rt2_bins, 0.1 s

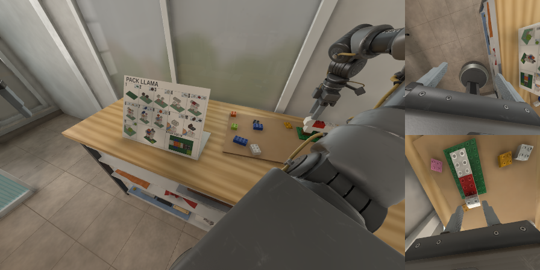R 196 -783 134, 0 -1 -100, -49 87 -1, 44. L 608 169 302, 0 0 -100, 0 -100 0, 110. Base. Head -39 43. Camera 114 -52 488, 57 -46 -68, -63 -78 0

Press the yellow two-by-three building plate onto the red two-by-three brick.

0 131 128 128 128 128 113 153 128 128 128 128 128 128 0 128 128 128 128 128
